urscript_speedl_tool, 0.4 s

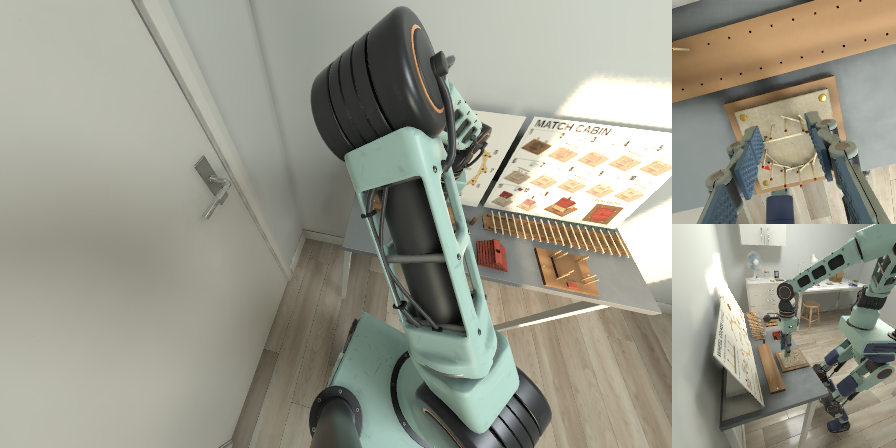R 264 564 397, 1 100 0, 98 -1 -22, 46. Camera 649, 0 84 54, 100 0 0

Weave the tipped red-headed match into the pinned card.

speedl(in_tool([0.000, 0.003, 0.019, 0.00, 0.00, 0.00]), a=5)
rq_move(178)
